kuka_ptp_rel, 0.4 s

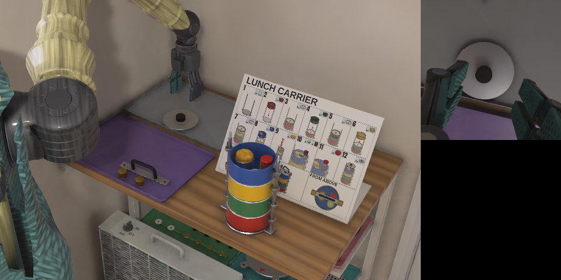R joints 111 3 -41 85 -126 48 -15, 750 -587 980, -1 1 -100, -75 -66 0, 64. Torso joints 814. Base. Camera -882 -269 1985, 79 -20 -59, -23 -97 2

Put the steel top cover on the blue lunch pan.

PTP_REL {A1 -0.74, A2 0.14, A3 0.31, A4 -1.55, A5 -0.05, A6 0.10, A7 -0.44}
